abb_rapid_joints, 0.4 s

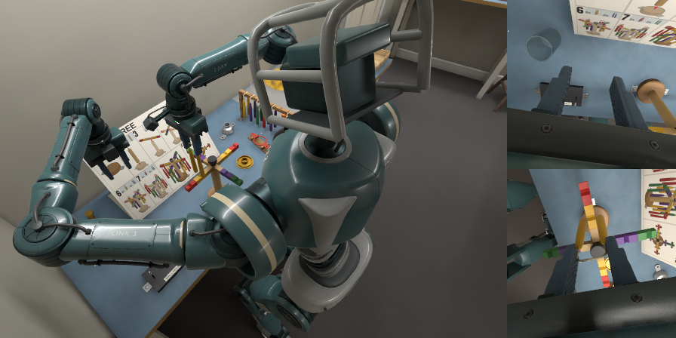R joints 115 -3 -91 84 -66 90 -11, 365 107 311, 1 1 -100, 99 14 1, 33. L joints 102 51 -93 90 98 -97 -140, 500 285 256, 0 -1 -100, 1 -100 1, 46. Torso joints 405. Base. Camera -150 354 851, 47 -44 -76, -70 -71 -3
T_ROB_R: MoveAbsJ [114.5,-2.9,-90.8,84.3,-65.7,90.1,-10.6], vmax, fine, tool0;
T_ROB_R: g_MoveTo 33.5;
T_ROB_L: MoveAbsJ [102.3,51.1,-92.6,89.6,98.0,-96.8,-140.4], vmax, fine, tool0;
T_ROB_L: g_MoveTo 45.8;
Set_torso [405.3];
Set_base [0.0,0.0,0.0];

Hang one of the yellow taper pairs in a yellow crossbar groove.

T_ROB_R: MoveAbsJ [113.3,-2.9,-91.8,85.5,-66.9,88.6,-10.1], vmax, fine, tool0;
T_ROB_R: g_MoveTo 31.2;
Set_base [0.0,-0.2,0.0];
